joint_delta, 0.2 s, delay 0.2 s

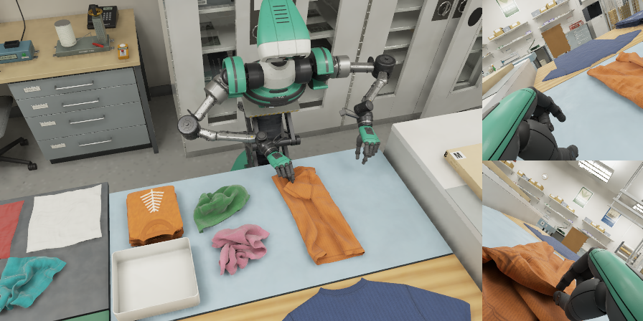R joints 62 52 -72 128 -13 -53 81, 555 -49 834, 60 24 -76, 73 22 64, 0, tips 15 42 123, 16 55 124, 6 45 63, -11 43 56, -22 42 51. L joints 90 87 -79 131 40 -41 72, 553 249 902, 39 -23 -89, -92 -4 -39, 24, tips 15 -20 125, 15 -74 126, 6 -44 74, -10 -40 66, -22 -39 59. Torso joints 147. Base. Camera 1601 -457 2077, -69 13 -71, 19 98 -1

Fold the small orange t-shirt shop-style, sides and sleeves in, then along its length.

R499502501506498495499500t502515493i503484493m500500502r500498504l501498503 Lt500500500i500500500m500500500r500500499l500500500 B500500500
